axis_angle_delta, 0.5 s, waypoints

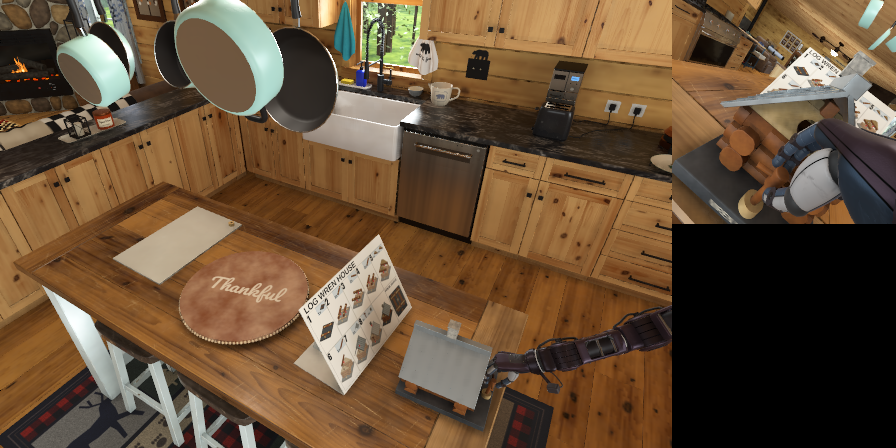R 563 -181 1008, 31 2 -95, 91 -28 30, 21, tips 13 22 105, 20 56 106, 5 57 106, -8 34 56, -18 33 50. Base. Camera 928 557 2043, 7 -81 -58, -100 -7 -1

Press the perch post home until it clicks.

gripper: 0.0; thumb: 0.0 0.7 0.0; index: 0.0 -0.8 0.0; middle: 0.0 -0.9 0.0; ring: 0.0 0.0 0.0; little: 0.0 -0.1 -0.1
